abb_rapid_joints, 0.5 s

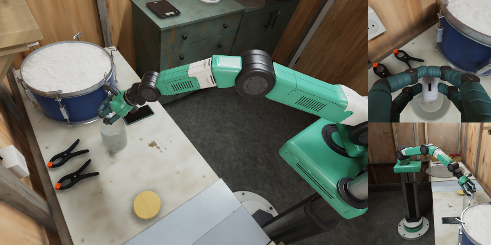R joints -47 71 48 0 15 90, 631 616 198, 48 52 -70, 73 -68 0, 0, tips 18 -8 138, 18 2 136, -18 19 145, -18 -18 146. Torso joints 855. Camera 72 731 842, 45 -43 -78, -57 -82 12
MoveAbsJ [-47.1,71.1,48.3,0.3,15.0,89.8], vmax, fine, tool0;
g_MoveTo 0.0;
Set_thumb [18.4,-8.0,138.3];
Set_index [18.4,1.8,136.1];
Set_middle [-18.4,18.6,145.4];
Set_ring [-18.4,-18.4,145.6];
Set_torso [854.7];

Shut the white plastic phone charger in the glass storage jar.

MoveAbsJ [-47.1,72.8,48.2,0.4,13.4,89.7], vmax, fine, tool0;
Set_thumb [18.4,-2.5,134.4];
Set_index [18.4,-7.3,131.1];
Set_middle [-18.4,-17.5,124.8];
Set_ring [-18.4,17.4,124.7];
